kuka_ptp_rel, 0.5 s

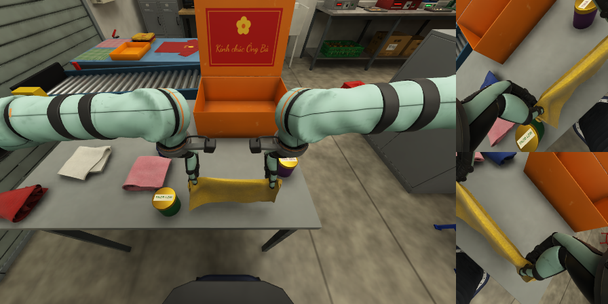R joints 112 64 -85 126 123 -94 113, 407 -108 124, -50 0 -86, 86 0 -50, 2, tips 13 24 106, 18 39 104, 3 38 105. L joints 98 58 -68 124 126 -110 123, 407 92 124, -50 -1 -86, -86 1 50, 0, tips 21 -36 103, 19 -52 105, 6 -44 104. Torso joints 149. Base. Head 0 36. Camera 213 0 473, 64 0 -77, 0 -100 0

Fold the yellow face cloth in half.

R: PTP_REL {A1 -2.73, A2 -2.51, A3 -0.56, A4 -7.58, A5 3.13, A6 -0.46, A7 -6.17}
R: GRIP(0.0)
L: PTP_REL {A1 -2.01, A2 -2.17, A3 -0.77, A4 -7.54, A5 2.29, A6 -0.38, A7 -5.85}
